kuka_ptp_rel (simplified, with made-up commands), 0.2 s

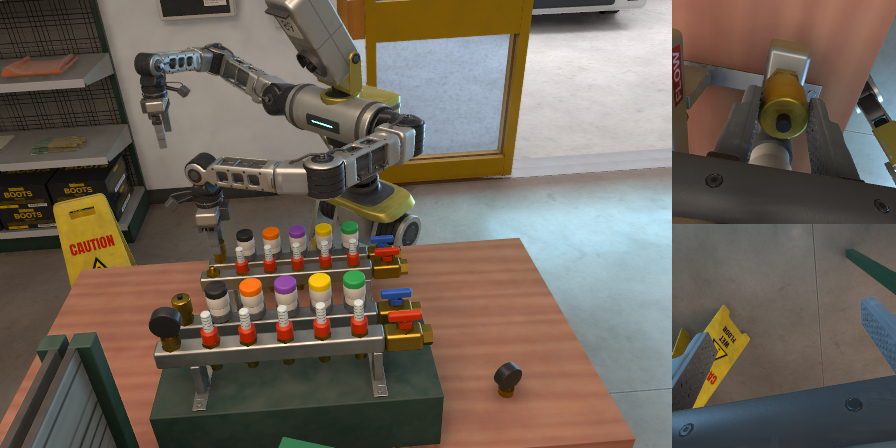R joints 18 103 0 109 -72 102 -121, 321 -440 1098, 0 0 -100, 65 76 0, 110. L joints 93 5 -93 73 -86 88 21, 475 -31 971, 0 0 -100, -73 -69 0, 34. Torso joints 417. Base. Camera 1109 989 1759, -61 -58 -54, -67 74 -5

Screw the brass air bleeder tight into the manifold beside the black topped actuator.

R: PTP_REL {A1 -0.38, A2 0.03, A3 0.22, A4 -0.15, A5 0.00, A6 -0.10, A7 -0.10}
L: PTP_REL {A1 -0.35, A2 -0.07, A3 0.45, A4 -0.14, A5 -0.56, A6 0.21, A7 -22.45}
L: GRIP(1.2)
